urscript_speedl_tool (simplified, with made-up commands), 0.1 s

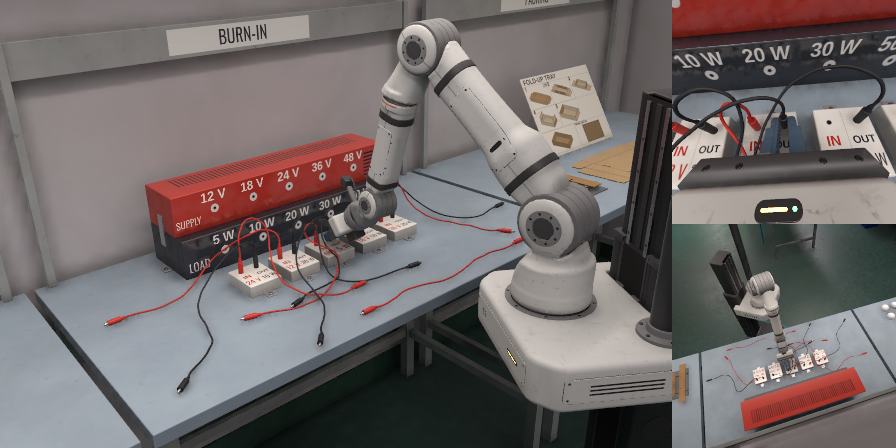R -35 660 1488, -49 62 62, 78 -1 63, 11. Base. Camera 708, -1 39 92, 100 4 0

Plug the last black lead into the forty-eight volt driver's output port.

speedl(in_tool([-0.018, 0.000, 0.009, 0.00, 0.00, 0.00]), a=5)
rq_move(254)
set_base([0.000, 0.000, 0.00])
